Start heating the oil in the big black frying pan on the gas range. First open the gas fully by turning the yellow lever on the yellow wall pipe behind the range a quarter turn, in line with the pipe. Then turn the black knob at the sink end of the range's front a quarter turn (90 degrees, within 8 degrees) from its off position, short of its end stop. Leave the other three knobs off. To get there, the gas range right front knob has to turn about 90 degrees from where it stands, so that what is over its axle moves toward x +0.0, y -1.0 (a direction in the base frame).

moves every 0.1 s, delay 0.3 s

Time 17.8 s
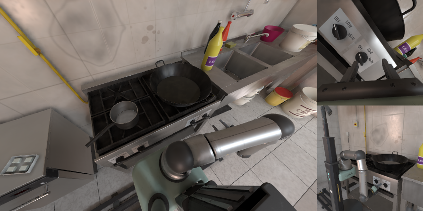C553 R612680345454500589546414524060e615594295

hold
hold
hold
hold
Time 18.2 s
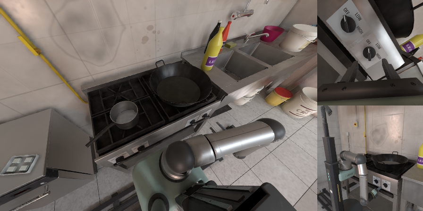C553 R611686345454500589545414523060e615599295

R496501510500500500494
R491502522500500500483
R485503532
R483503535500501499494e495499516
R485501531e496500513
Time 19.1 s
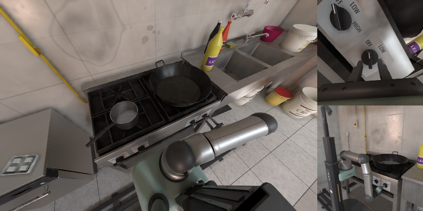C553 R603687362454500589544413523034e612599305

hold
hold
R500500500500500500466
hold
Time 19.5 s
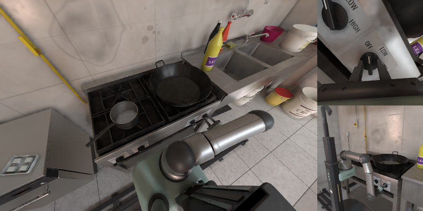C553 R601688366454500589544413523034e612599306

hold
hold
R500499500500500501500
R500499500497500507500
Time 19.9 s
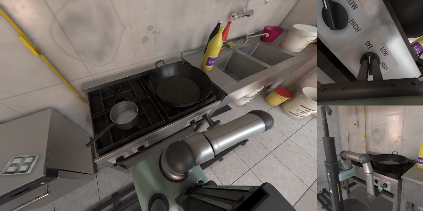C553 R601688366454500589544413523011e612599306

R500499500493500514500
R500499500489500523500
R500499500485500530500
R501499500484500532500
R501499500484500532500
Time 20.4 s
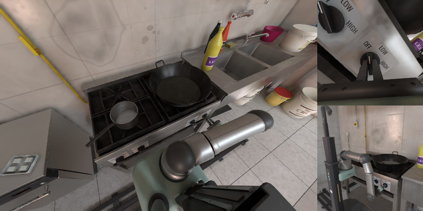C553 R601688366454500589557423530011e612599307

R501499500484500532500
R501499500484500532500
R501499500484500532500
R501499500484500532500e500498499
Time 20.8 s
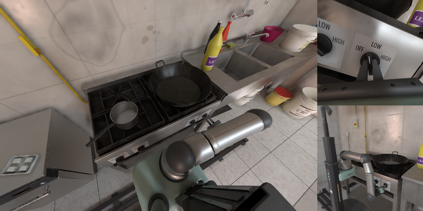C553 R601688366454500589584469544011e611599308

R501499500486500528500
R501499500488500524500
R501499500491500518500
R501499500494500512500
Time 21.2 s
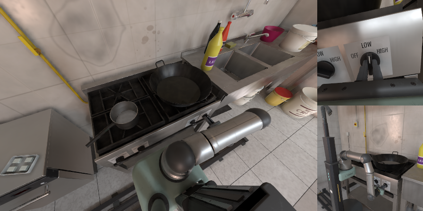C553 R601688366454500589586523545011e611599309

R501499500497500507500
hold
hold
R501499500500500499525
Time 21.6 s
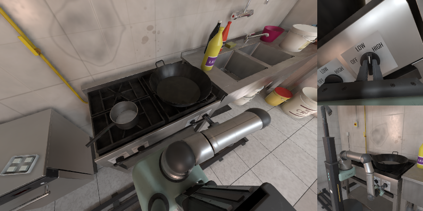C553 R601688366454500589577549540011e611599309

hold
hold
R500501500500500500500
R501501498500500500512
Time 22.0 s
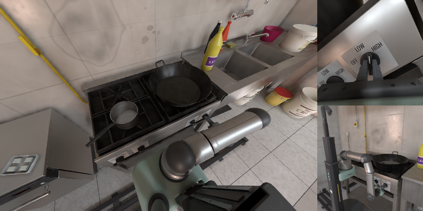C553 R601687366454500589577550540032e611599309

R505500489
R511500477500500500521
R518500465
R522500458500500500511
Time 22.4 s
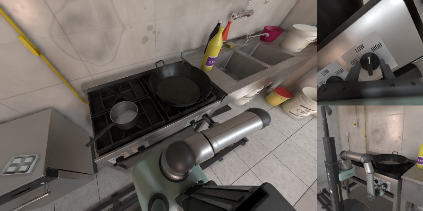C553 R602688365454500589577550540048e611599308

R520500462
R514500472
R507500486
R502500496
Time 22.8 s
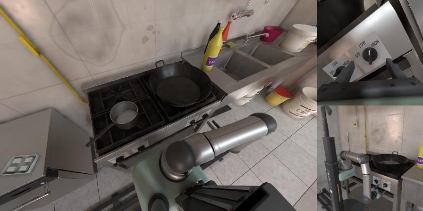C553 R610688349454500589577550539080e614600299

hold
hold
hold
hold
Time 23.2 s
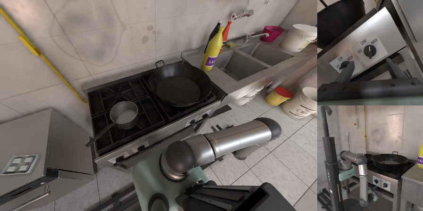C553 R613687344454500589577550540080e615600297

hold
hold
hold
hold
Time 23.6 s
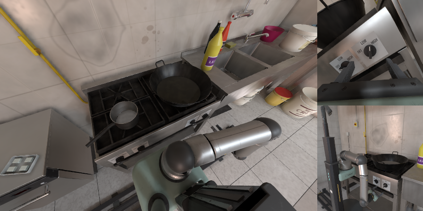C553 R613688344454500589577550540080e615600297

hold
hold
hold
hold
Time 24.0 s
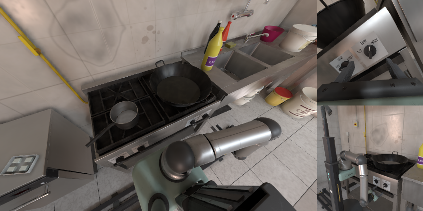C553 R613688344454500589577550540080e615600297

done
